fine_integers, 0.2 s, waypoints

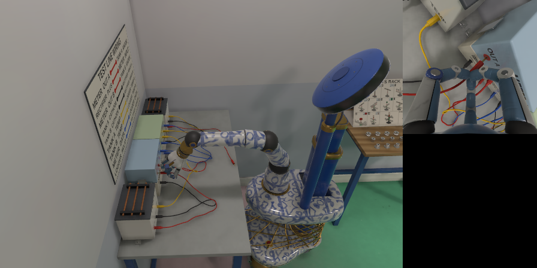R 642 142 135, 53 -4 -84, 35 -90 27, 0, tips 0 -8 133, 6 4 130, -7 7 134. Base. Camera 459 1096 1134, 1 -78 -63, -100 1 -3
64193,14225,13494,27951,6346,7951,20,0,-766,13327,606,361,13016,-665,690,13392,0,0,0

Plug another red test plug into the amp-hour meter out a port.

64520,13929,13170,27947,6338,7974,0,0,135,12700,-4,-42,12579,442,-305,12371,46,6,-12
